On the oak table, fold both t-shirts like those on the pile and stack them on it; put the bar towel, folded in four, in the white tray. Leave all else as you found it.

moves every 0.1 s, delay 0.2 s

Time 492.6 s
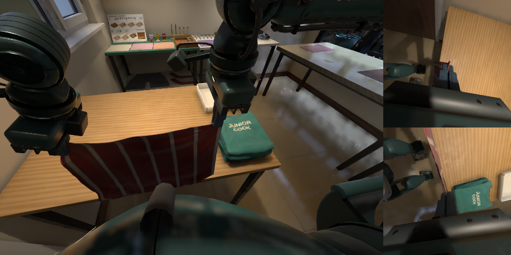C546 R515556307499600507483493598002e591501305 L430562293456590500485493599002e387497262 E490546

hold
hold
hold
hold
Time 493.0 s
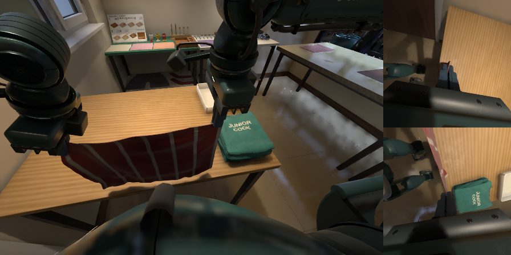C546 R515556307499600507483493598002e591501305 L430562293456590500485493599002e387497262 E490546

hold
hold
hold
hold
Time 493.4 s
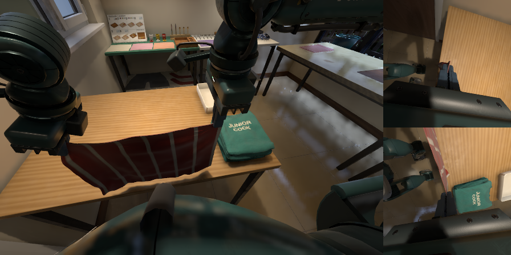C546 R515556307499600507483493598002e591501305 L430562293456590500485493599002e387497262 E490546

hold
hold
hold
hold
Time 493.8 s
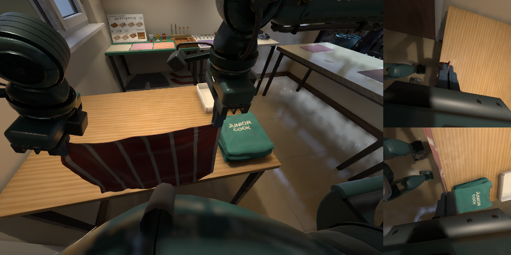C546 R515556307499600507483493598002e591501305 L430562293456590500485493599002e387497262 E490546

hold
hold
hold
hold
